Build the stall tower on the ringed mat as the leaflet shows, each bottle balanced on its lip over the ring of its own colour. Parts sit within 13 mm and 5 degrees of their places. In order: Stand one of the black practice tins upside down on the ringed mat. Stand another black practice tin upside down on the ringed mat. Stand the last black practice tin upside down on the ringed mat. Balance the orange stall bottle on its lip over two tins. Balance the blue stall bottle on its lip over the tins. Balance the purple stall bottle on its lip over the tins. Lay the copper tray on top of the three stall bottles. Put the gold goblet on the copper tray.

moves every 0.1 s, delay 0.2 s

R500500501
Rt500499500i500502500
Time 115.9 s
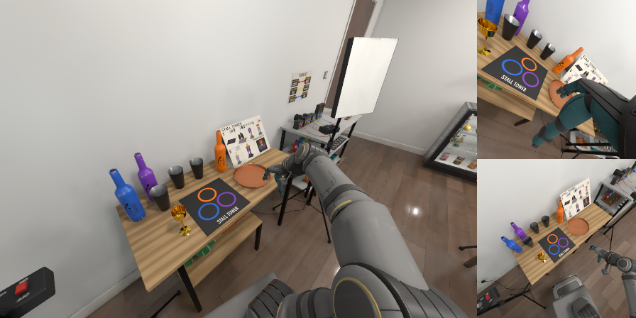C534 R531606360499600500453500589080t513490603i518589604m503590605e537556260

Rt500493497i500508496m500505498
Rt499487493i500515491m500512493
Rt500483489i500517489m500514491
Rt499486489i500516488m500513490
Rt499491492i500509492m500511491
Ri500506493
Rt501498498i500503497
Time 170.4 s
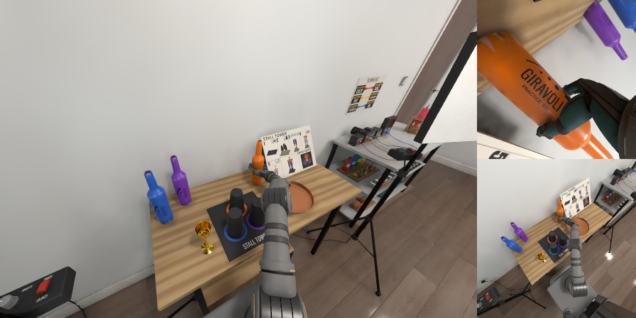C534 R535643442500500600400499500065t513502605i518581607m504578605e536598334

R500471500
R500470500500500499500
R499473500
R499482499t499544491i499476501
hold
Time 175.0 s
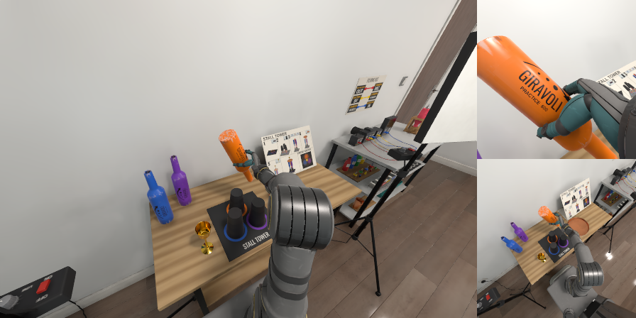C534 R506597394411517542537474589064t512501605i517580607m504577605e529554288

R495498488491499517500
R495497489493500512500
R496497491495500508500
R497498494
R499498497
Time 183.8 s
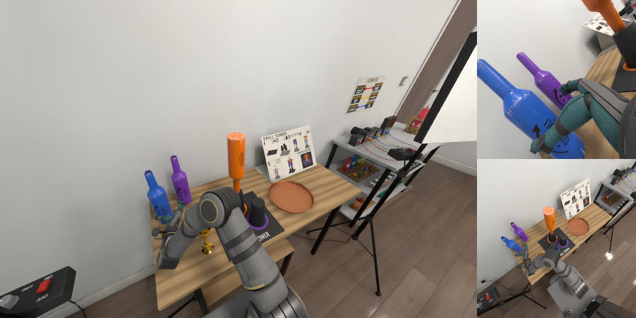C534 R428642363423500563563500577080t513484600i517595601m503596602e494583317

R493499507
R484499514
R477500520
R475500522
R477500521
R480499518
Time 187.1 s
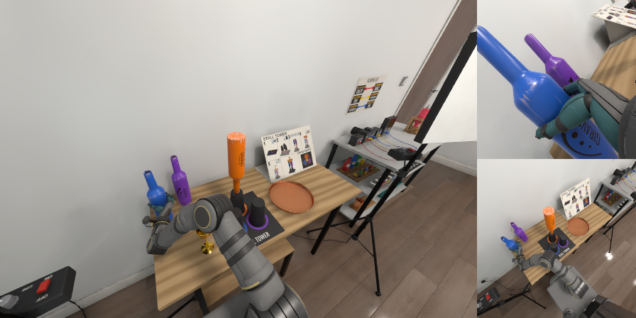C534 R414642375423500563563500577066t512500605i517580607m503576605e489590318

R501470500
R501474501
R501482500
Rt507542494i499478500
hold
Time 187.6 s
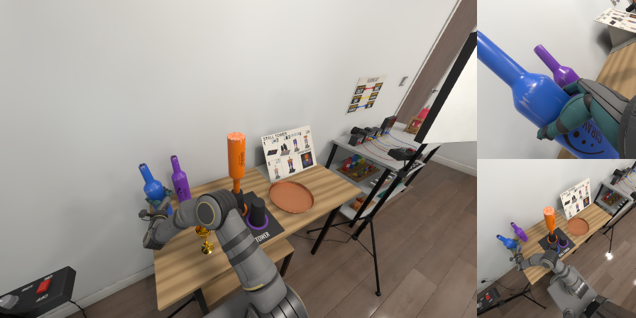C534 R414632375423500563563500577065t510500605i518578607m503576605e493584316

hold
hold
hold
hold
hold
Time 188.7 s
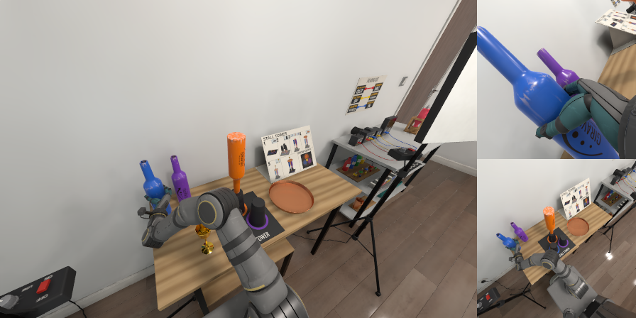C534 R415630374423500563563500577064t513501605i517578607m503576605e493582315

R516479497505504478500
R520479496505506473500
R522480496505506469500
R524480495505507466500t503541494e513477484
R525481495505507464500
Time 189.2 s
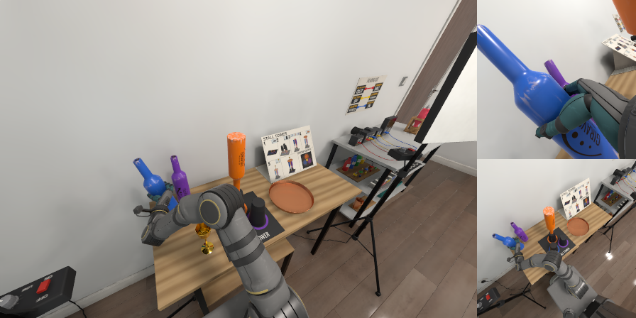C534 R420625374428516567565480574064t513500605i516578607m503576605e496576312

R527482495505508463500
R528483494504507463500
R529484494503507463500
R531484494502507463500
R532485494502508463500t501541494
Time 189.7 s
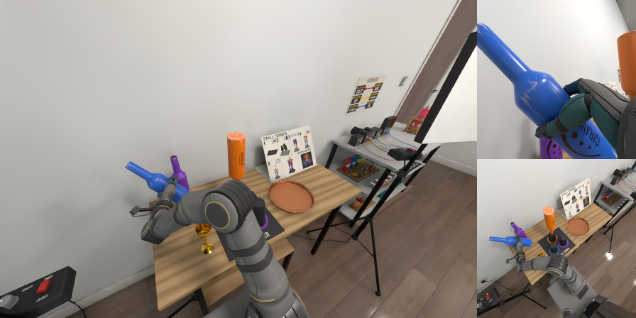C534 R431618371451543575552445565064t514500605i516577607m503576605e501567304

R534485493501508463500
R536486493500508463500
R538486493499508463500
R539487493499509462500
R540488493498509462500
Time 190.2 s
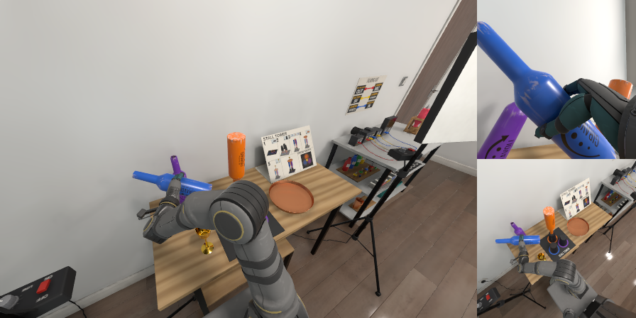C534 R446613369487559580522424560064t514500605i516577607m503575605e507560295

R540488493497509463500
R540488494496508463500t499542494
R539488494495508463500
R538489494494508463500
R537489493493508464500
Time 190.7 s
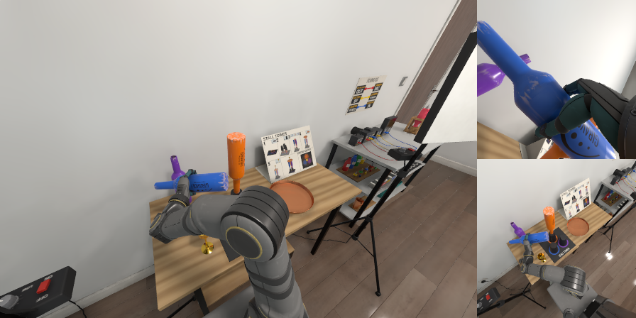C534 R464609366529558576487423563064t514500605i517577607m503575605e513555287

R537489493492508464500
R536489493491508464500
R535489494490508464500
R534489494489508464500
R534489494489508465500t498541494
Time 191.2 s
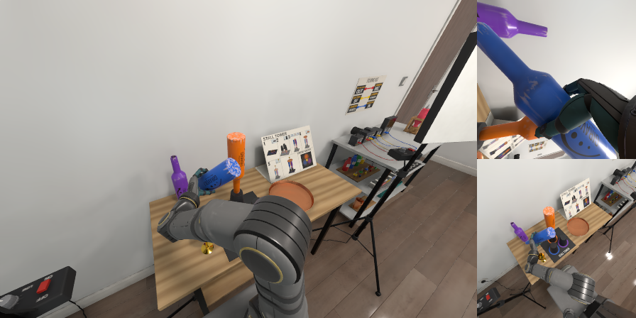C534 R480604363563541566460445573064t514500605i517577607m504576605e518553279

R533490494488508467500
R531490494489507470500
R529491495489506474500
R526492495491505478500
R523492496492504482500
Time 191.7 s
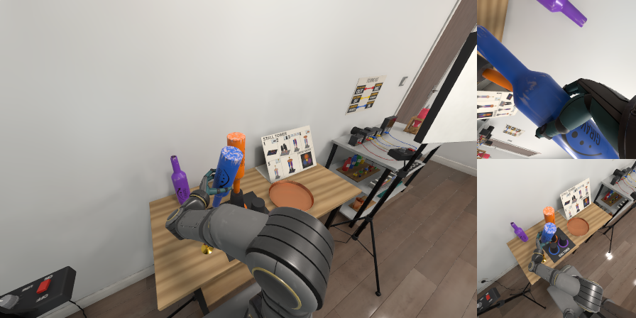C534 R494599359583515553450481584064t513500605i517577607m504576605e522552273

R520493496494503487500
R516494497496502492500
R510496498498501496500
hold
hold
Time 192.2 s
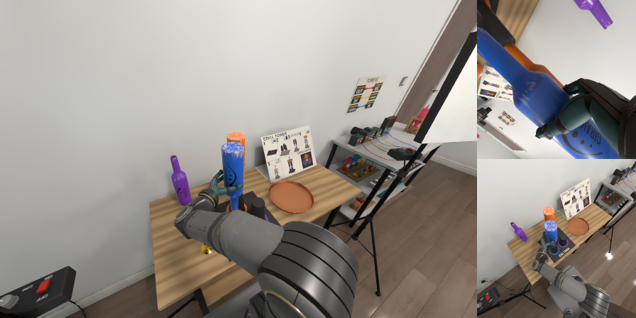C534 R503596357587502548452500587064t513500605i517577607m504576605e525552268

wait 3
R500499501
R500499502
hold
R500499501
hold
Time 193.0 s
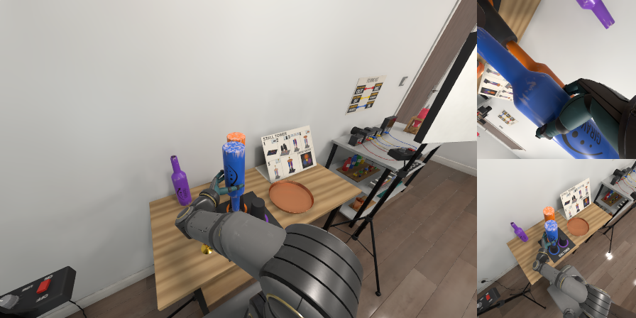C534 R504596357588501548452500588064t513500605i517577607m504576605e525552267

hold
R500504501500500501500
R500509501
R500513501i500480501m500482498
R500514501500500501500
R500512501
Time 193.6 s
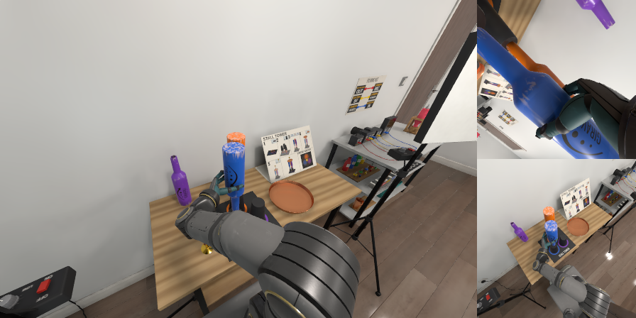C534 R504598358588502548452500588064t513500605i517577607m504576605e525552269

R500509501
hold
hold
hold
R501501501500500500500t500531498i499483501m500486498
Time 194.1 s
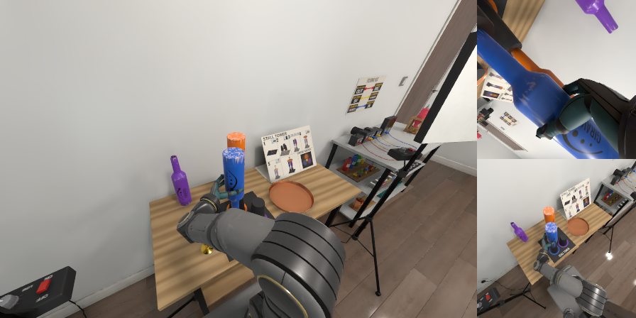C534 R503602358588502548452499588064t512501605i518579607m504576606e523552271

Rt500510501i500494501m500495500
Rt500499500i500501500m500501500
Rt500499500
Rt500500501i500501500m500502500
Rt500500501i500501500m500503500
Rt501497500i500505498m500507500
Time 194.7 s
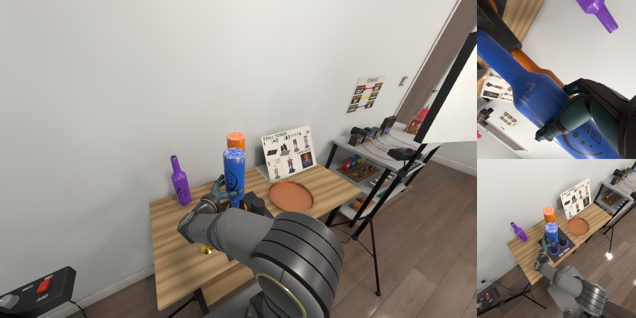C534 R504602358588502548452499588070t512497605i518582607m504578606e523552271

Rt501489496i500514492m500515497
Rt502486494i500517490m500515496
Ri500513492
Rt501496497i500504498
Rt500501500i500498502
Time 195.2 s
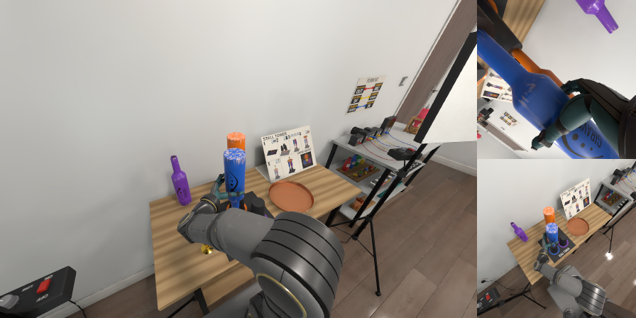C534 R504602358588502548452499588080t513485601i518596599m503593603e523552271

Rt500502501i500496503
hold
hold
hold
hold
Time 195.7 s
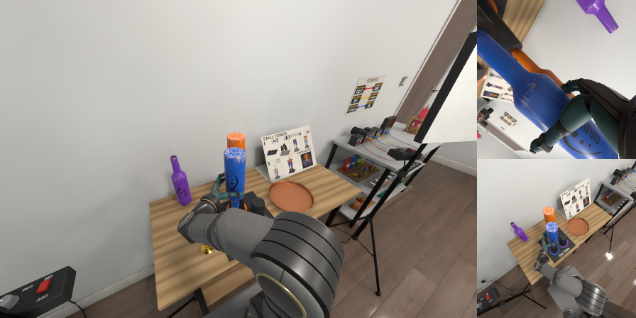C534 R504602358588502548452499588080t513484600i518596600m503596602e523552271

hold
hold
hold
R490500496
R478501491500499500500
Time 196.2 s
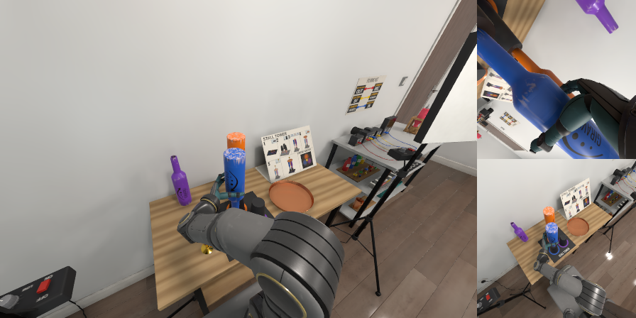C534 R504602358588502548452499588080t513484600i518595601m503596602e523552271

R463504489500497500500
R454508491499495500500
R445514499499490500500
R440521508499487500500
R438527517499484500500
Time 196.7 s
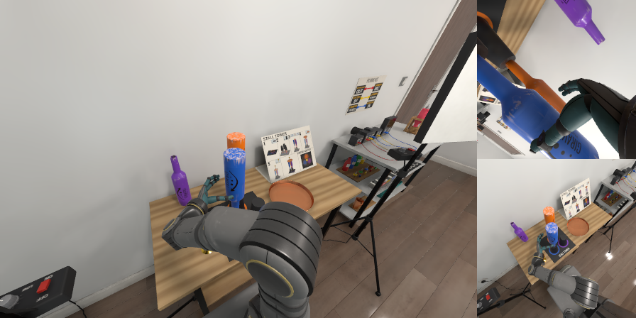C534 R491604355586502551449500586080t513484600i518595601m503596602e520552276

R438532523499483500500
R439534528500483500500
R441536530501484500500e467529544
R442536532501484500500
R444537532501483500500
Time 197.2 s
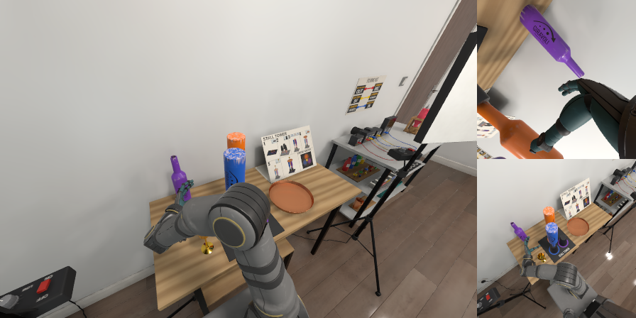C534 R465616363573503568432500573080t513484600i518595601m503596602e507558292

R445537532501483499500
R447537531501482499500
R451535530501483499500
R456532528501484500500
R462527524501487500500
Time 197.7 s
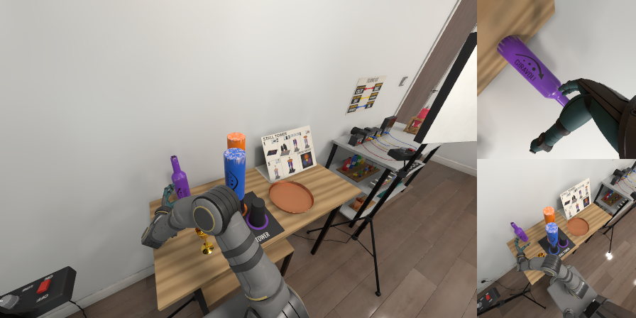C534 R441631376556501583417500556080t513484600i518595601m503596602e494573307

R468522521500489500500
R476517517500492499500
R483513513
R490508508
hold
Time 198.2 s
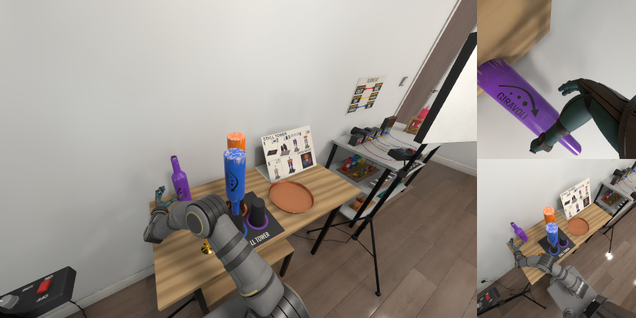C534 R426641385543500591409500543080t513484600i518595601m503596602e486586312

hold
hold
R501499501
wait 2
R505499510
R510499520
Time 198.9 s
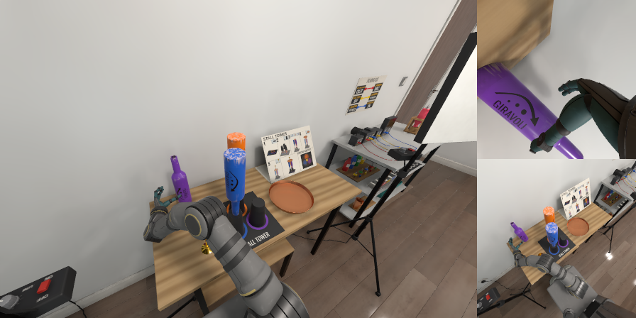C534 R424643386541500591409500541080t513484600i518595601m503596602e485589313

R514499529e510503511
R515500531
R514500529
R512500526
R510500521
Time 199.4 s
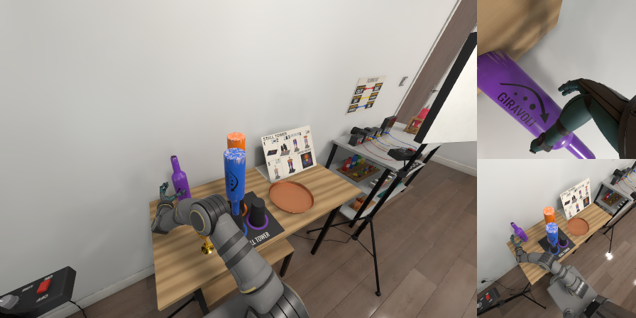C534 R428643395541500591409500541080t513484600i518595601m503596602e487589316

R508500516
R506499510
R503499505
hold
hold
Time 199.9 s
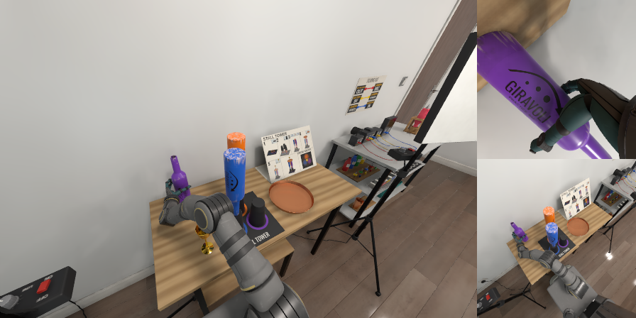C534 R432643403541500591409500541080t513484600i518595601m503596602e489591318

hold
Rt500503502i500496503m500495503
hold
Rt500504502i500494503m500495503
Rt500507503i500492503m500494501
Rm500494500
Rm500495500
